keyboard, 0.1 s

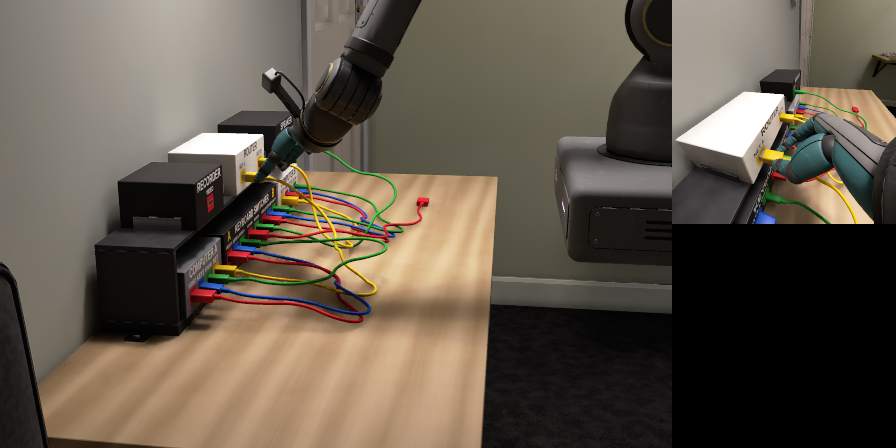R -103 276 1213, -71 69 13, 24 6 97, 1, tips 10 31 103, 13 51 106, 6 38 53. Base. Camera 1165, 0 28 96, 100 1 0

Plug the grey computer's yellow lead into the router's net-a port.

> a1 f1 x1
